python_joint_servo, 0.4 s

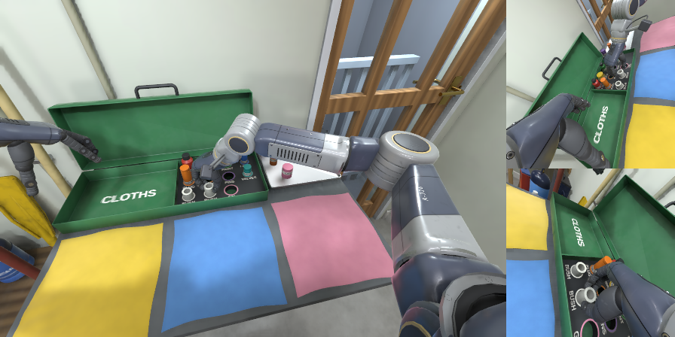R joints 23 89 -88 83 81 -56 13, 546 22 50, 0 0 -100, 65 76 0, 21, tips 15 30 124, 24 66 125, 6 66 125, -10 43 56, -22 42 51. L joints 55 82 -42 83 88 -102 -21, 502 297 202, -1 0 -100, -71 71 0, 96, tips 15 12 123, 21 -106 124, 4 -106 125, -13 -107 122, -28 -104 102. Torso joints 510. Base. Head -12 42. Camera 116 -16 498, 72 -15 -67, -21 -98 0
right.servo_j([0.401, 1.557, -1.529, 1.451, 1.416, -0.972, 0.219])
right.gripper.move(0.021)
right.move_thumb(0.015, 0.030, 0.124)
right.move_index(0.024, 0.066, 0.125)
right.move_middle(0.006, 0.066, 0.125)
right.move_ring(-0.010, 0.043, 0.056)
right.move_little(-0.022, 0.042, 0.051)
left.servo_j([0.966, 1.426, -0.733, 1.444, 1.541, -1.774, -0.360])
left.gripper.move(0.096)
left.move_thumb(0.015, 0.012, 0.123)
left.move_index(0.021, -0.106, 0.124)
left.move_middle(0.004, -0.106, 0.125)
left.move_ring(-0.013, -0.107, 0.122)
left.move_little(-0.028, -0.104, 0.102)
torso.move(0.510)
base.move(0.000, 0.000, 0.000)
head.move(-0.208, 0.735)

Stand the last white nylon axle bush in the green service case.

right.servo_j([0.402, 1.546, -1.536, 1.452, 1.405, -0.963, 0.222])
right.gripper.move(0.006)
right.move_thumb(0.017, 0.046, 0.120)
right.move_index(0.023, 0.057, 0.123)
right.move_middle(0.006, 0.058, 0.122)
right.move_little(-0.021, 0.041, 0.052)
head.move(-0.209, 0.737)
